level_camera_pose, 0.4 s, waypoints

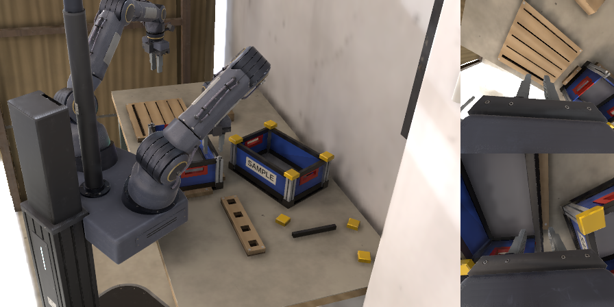R -17 989 1556, 0 100 0, 95 0 32, 45. L -256 863 1941, 0 100 0, 73 0 -68, 26. Base. Camera 1086, 2 54 84, 100 -4 0
R496747639500600500595500532045 L436716735500600500573500432026 B500500500

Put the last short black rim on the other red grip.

R498738637500600500596500527045
